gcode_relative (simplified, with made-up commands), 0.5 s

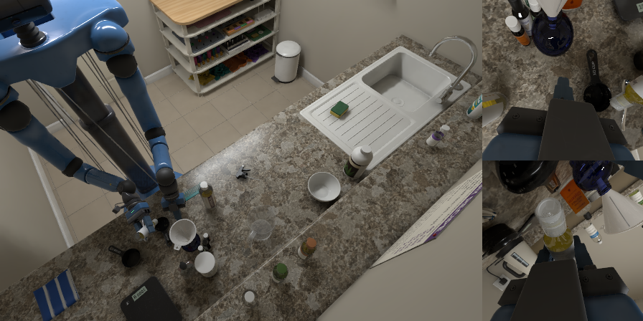R 585 -77 118, 98 -11 -18, 19 84 50, 41. L 594 58 61, 51 -23 -83, -42 -91 -1, 0. Base. Camera 1103 79 1215, -43 28 -86, 61 79 -4

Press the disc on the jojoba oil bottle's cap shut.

T1 G91 G1 X-0.6 Y0.1 Z0.1 A0.0 B0.0 C0.0 S38.3
T2 G91 G1 X0.0 Y0.0 Z0.0 A0.0 B0.0 C0.0 S0.7
